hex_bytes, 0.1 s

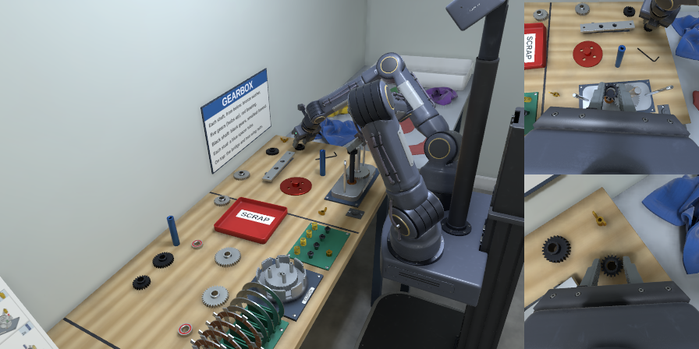R 92 834 1621, -28 83 49, 86 0 50, 42. L 254 687 1281, -51 75 42, 64 0 77, 24. Base. Camera 860, -4 52 86, 100 9 0

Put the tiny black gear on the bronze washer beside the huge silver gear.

8008008008008008009F17CF803834800800800FC8800800800
